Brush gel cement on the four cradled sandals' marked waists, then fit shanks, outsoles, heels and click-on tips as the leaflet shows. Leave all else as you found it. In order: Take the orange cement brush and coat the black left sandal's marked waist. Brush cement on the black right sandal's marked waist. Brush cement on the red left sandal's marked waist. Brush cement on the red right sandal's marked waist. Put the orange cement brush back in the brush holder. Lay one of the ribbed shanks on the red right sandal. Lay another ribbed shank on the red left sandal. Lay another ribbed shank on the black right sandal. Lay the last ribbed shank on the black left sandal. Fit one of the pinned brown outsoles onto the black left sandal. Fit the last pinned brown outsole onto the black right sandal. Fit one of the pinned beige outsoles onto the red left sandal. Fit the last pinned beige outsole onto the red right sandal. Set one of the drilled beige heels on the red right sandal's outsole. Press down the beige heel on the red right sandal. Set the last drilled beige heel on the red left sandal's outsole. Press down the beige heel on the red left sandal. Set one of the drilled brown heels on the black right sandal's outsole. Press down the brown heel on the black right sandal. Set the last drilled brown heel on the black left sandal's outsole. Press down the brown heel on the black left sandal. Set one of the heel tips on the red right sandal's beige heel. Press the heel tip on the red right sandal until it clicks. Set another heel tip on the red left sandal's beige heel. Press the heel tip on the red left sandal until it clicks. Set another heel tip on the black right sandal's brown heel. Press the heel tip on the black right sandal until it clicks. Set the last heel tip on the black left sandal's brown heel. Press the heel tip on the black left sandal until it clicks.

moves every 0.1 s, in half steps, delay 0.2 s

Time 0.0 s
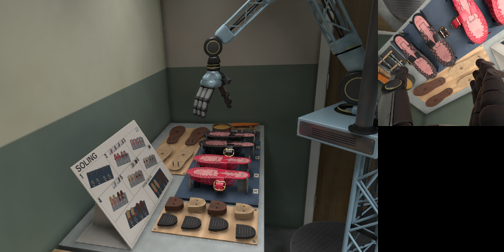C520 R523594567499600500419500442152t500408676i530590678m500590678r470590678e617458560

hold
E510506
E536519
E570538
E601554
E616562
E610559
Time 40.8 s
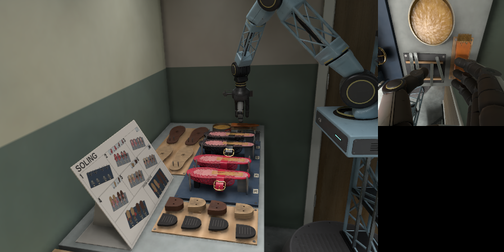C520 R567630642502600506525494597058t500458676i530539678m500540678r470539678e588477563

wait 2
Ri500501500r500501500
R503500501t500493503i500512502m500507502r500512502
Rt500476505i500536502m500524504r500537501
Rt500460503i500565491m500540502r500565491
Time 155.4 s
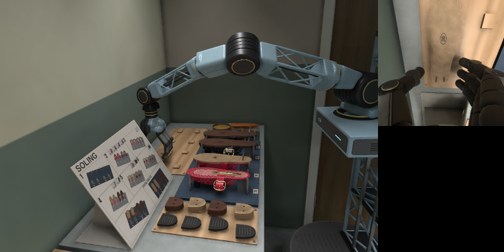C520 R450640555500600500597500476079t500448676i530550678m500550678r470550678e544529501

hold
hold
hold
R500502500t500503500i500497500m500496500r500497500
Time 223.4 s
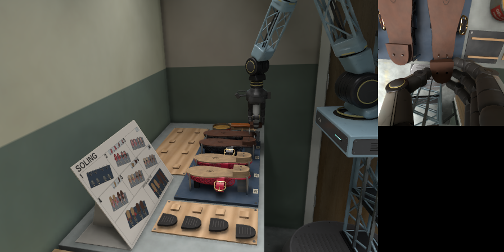C520 R575620582500600500524500597045t500467675i530535678m500535678r470524675e611455528

R500500500
hold
hold
hold
R498500501
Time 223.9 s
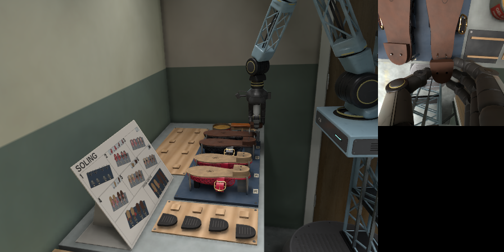C520 R575620582500600500523500597045t500467675i530535678m500535678r470524675e611455528

R496500500
R489500501502502499500t500520495r500497500
R481502503504504500500
R473504505504508500500
R472504506504508500500
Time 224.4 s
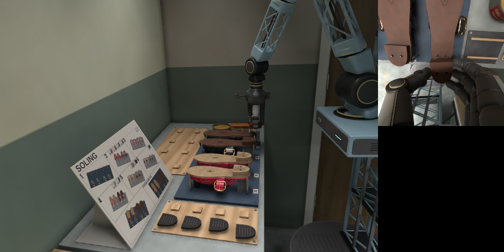C520 R573620582500600501525499597045t500467675i530535678m500535678r470524676e609456527

R475506504504508500500
R480506504
R488510502
R496512502500502500500
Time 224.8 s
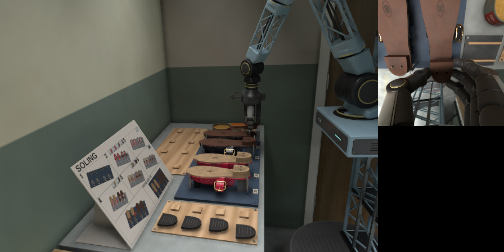C520 R568621583500600504530496595045t500467675i530534678m500535678r470524676e605458525

R500516500
R500518500
R500522500
R502528499
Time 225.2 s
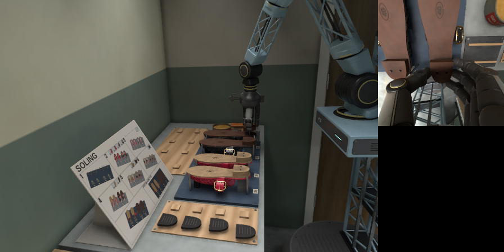C520 R567624583500600504530496595045t500467675i530535678m500535678r470523676e602459526

R502528499
R500526500
R500520500
hold
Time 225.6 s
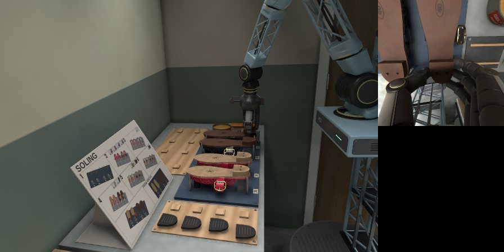C520 R567627583500600504530496595047t500466676i530536678m500536678r470523676e599461528

hold
hold
hold
hold
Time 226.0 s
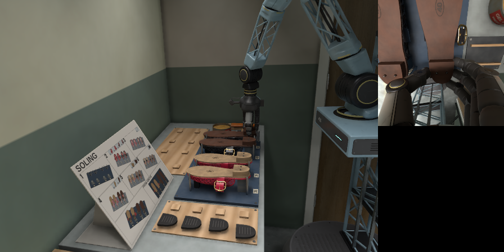C520 R567628583500600504530496595047t500465676i530536678m500536678r470523676e599461528

Rt500512497i500491498m500491498r500499500
Rt500501500i500499500m500499500r500500501
Rt500499500i500501500m500501500r500501500
Rr500501500
Rt500499500i500501500m500501500r500502500
Rm500501500r500502500
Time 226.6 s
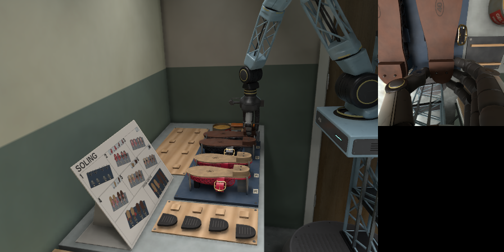C520 R567629583500600504530496595051t500463676i530538678m500538678r470524676e598461529

Rt500496500i500505500m500505500r500506500
Rt500491500i500509500m500509500r500514501
Ri500507500m500507500r500515502
Rt500495500i500503500m500502500
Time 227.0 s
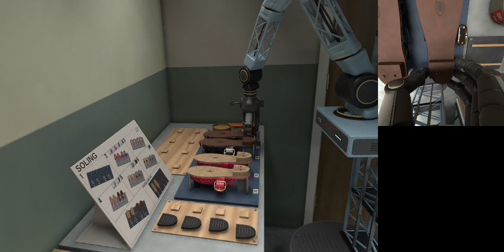C520 R567629583500600504530496595059t500460676i530542678m500542678r470530676e598461529

Ri500499500r500506501
Ri500498500m500497500r500503500
Ri500498500
hold
hold
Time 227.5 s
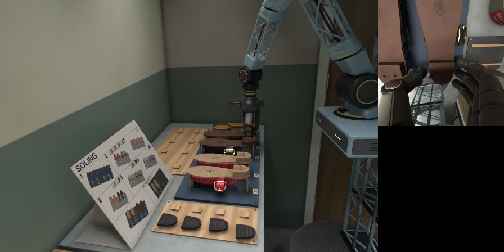C520 R567629583500600504530496595064t500455676i530543678m500543678r470542678e598461529

R500498500
R500496500
R500494500
R500490500
R500480500
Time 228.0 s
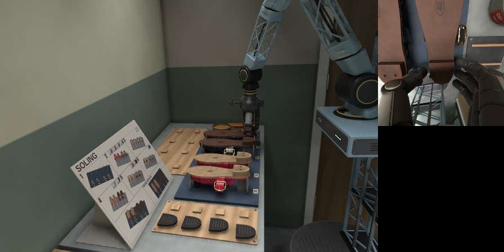C520 R567628583500600504530496595064t500455676i530543678m500543678r470542678e599461528

R500474500
R500472500
R500478500
hold
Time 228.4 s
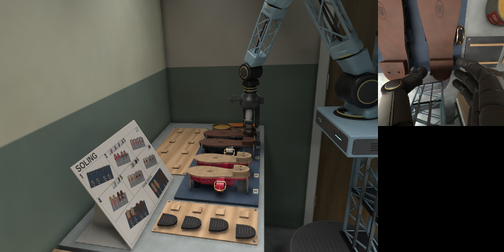C520 R567624583500600504530496595064t500455676i530543678m500543678r470542678e602459526

R500494500
hold
hold
hold
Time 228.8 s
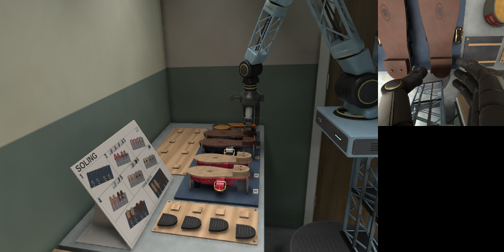C520 R567622583500600504530496595064t500455676i530543678m500543678r470542678e604458525

hold
Rt500504500i500496500m500496500r500497500
Rt500507500i500493500m500493500r500493500
R498500501500498500500t500510500i500490500m500490500r500490500
R496500502t500512500i500488500m500489500r500488500
R495500503498496501500t500513500i500488500m500488500r500488500
